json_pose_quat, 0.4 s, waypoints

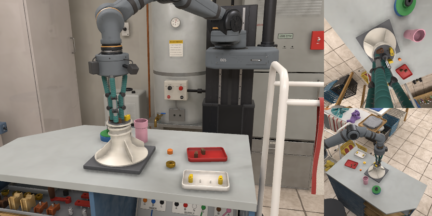R 576 -340 162, 0 0 -100, -96 -28 0, 19. Camera 1385 13 436, -93 -23 -28, -24 97 -2
{"arm": {"position": [0.576, -0.340, 0.162], "rotation": [0.001, 0.799, -0.602, 0.000], "gripper": 0.019}}

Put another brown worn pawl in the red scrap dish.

{"arm": {"gripper": 0.010}}
